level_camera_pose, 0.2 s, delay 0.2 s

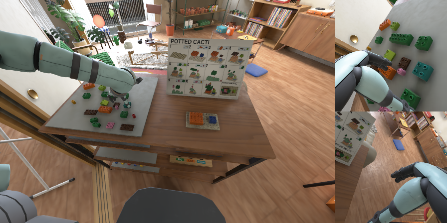R 410 122 251, -4 100 -7, 53 8 85, 81, tips 13 -10 103, 18 89 104, 3 90 105. L -237 414 389, 0 100 0, 89 0 -45, 81, tips 13 10 104, 20 -89 105, 6 -89 105. Base. Head 7 43. Camera 495, -1 78 63, 100 2 0
R603530313496600493553508585081t500500500i500500500m500500500 L441603347500600500589500455081t500500500i500500500m500500500 B500500500 E500500

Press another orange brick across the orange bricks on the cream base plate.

R602530313496600493553508585081 L419604350500600500597500476081
